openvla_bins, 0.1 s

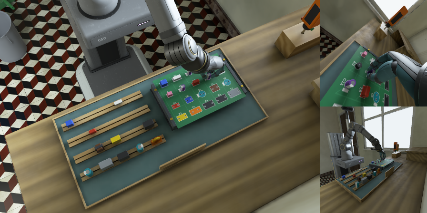R 147 -97 841, 0 38 92, 97 -23 10, 7, tips 10 29 104, 20 45 104, 6 51 104. Base. Camera 796, 1 -38 -92

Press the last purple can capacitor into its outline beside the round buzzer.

128 126 123 128 129 130 31 128 128 128 128 129 128 128 129 128 128 128 128
